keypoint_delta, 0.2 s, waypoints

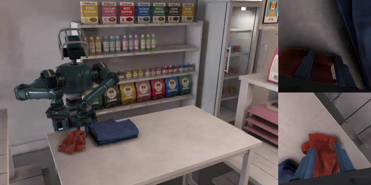R -441 651 1255, 1 100 0, -100 1 2, 39. L -368 807 1469, -1 99 -10, 98 -1 -19, 39. Base. Camera 1723, 0 33 95, 100 -1 0

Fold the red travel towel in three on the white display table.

R500500499500501500500500502 L497501510505500500496500502 B500500500
